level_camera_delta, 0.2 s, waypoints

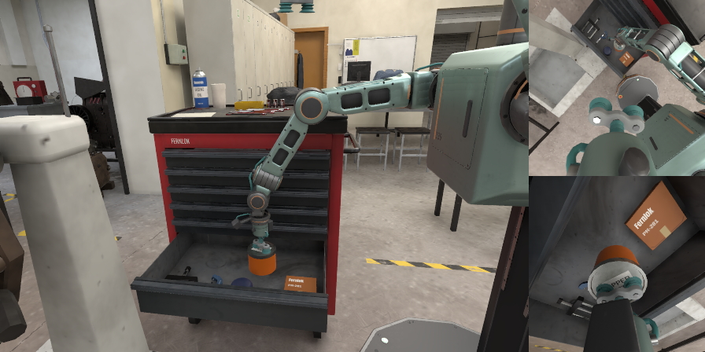R -28 572 921, 1 100 0, 70 -1 -72, 0. L 69 -118 690, -3 99 11, 94 -1 34, 40. Camera 728, -1 32 95, 100 3 0

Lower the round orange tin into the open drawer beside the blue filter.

R501546503500500501500 L501500500
